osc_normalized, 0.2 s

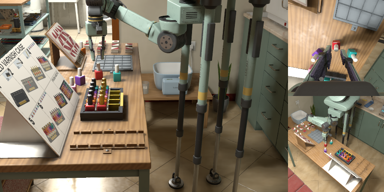R 597 109 109, 0 0 -100, -100 -6 0, 27. Base. Camera 737 1594 562, -21 -89 -40, -97 23 1

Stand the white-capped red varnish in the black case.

[-0.006, 0.001, -0.075, 0.000, 0.000, 0.000, 0.55, 0.000, 0.000, 0.000]
